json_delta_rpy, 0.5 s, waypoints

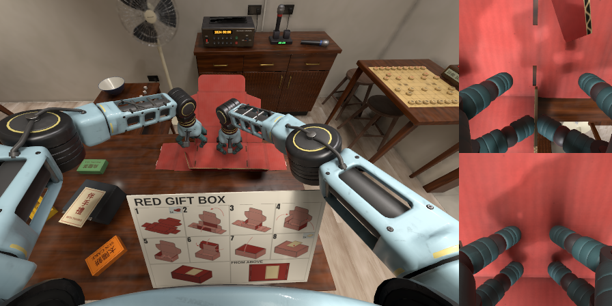R 594 0 21, 12 0 -99, -3 100 0, 23, tips 19 -20 131, 19 20 131, -19 19 131, -19 -19 131. L 596 142 64, 18 0 -98, 0 100 0, 55, tips 19 44 131, 19 -27 131, -19 -6 120, -19 7 121. Base. Head 0 53. Camera 123 1 606, 61 0 -80, 0 -100 0

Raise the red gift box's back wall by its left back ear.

{"right": {"position": {"x": 0.3, "y": -0.3, "z": -16.6}, "rotation": {"roll": -0.1, "pitch": -0.8, "yaw": 0.0}, "grip": 0.08, "thumb": {"thumb_x": 0.0, "thumb_y": 3.0, "thumb_z": 0.2}, "index": {"index_x": 0.0, "index_y": -4.5, "index_z": 0.8}, "middle": {"middle_x": 0.0, "middle_y": 0.4, "middle_z": -0.4}, "ring": {"ring_x": 0.0, "ring_y": -0.4, "ring_z": -0.4}}, "left": {"position": {"x": -26.2, "y": -0.3, "z": -20.3}, "rotation": {"roll": -0.1, "pitch": 7.0, "yaw": 0.0}, "thumb": {"thumb_x": 0.0, "thumb_y": 0.5, "thumb_z": -0.2}, "index": {"index_x": 0.0, "index_y": 0.1, "index_z": 0.1}, "middle": {"middle_x": 0.0, "middle_y": 10.6, "middle_z": -6.3}, "ring": {"ring_x": 0.0, "ring_y": -10.6, "ring_z": -5.7}}, "head": {"pan": -0.1, "tilt": 0.0}}
